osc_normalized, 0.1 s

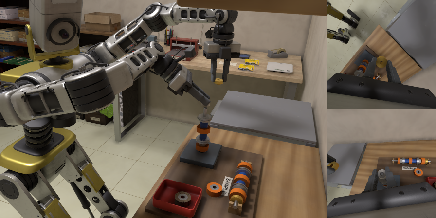R 520 49 211, 77 16 -62, 21 -98 0, 22. L 537 199 234, 0 0 -100, 90 44 0, 29. Base. Camera 648 -786 554, -27 87 -41, 95 31 2

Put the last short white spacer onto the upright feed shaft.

[0.000, -0.001, -0.030, 0.000, -0.004, 0.000, 1.00, 0.000, 0.000, 0.000, 0.000, 0.000, 0.000, 1.00, 0.000, 0.000, 0.000]
